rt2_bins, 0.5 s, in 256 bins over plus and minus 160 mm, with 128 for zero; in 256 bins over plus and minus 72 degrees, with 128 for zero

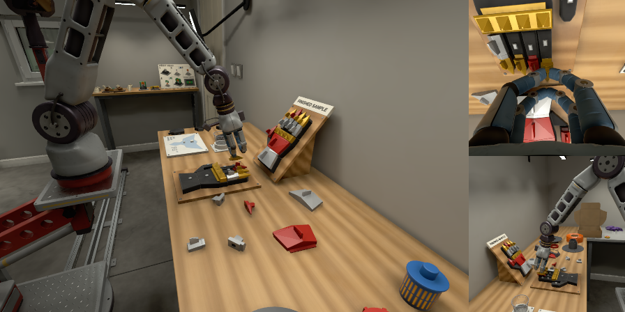R 795 -131 89, 26 -3 -96, 8 100 -1, 0, tips 19 -6 146, 18 9 147, -18 4 146, -18 -5 145. Base. Camera 519 -801 409, 33 84 -43, 93 -36 0

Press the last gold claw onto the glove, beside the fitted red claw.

0 128 128 125 129 128 130 255 128 128 128 128 128 128 128 128 128 128 128 128 128 128 128
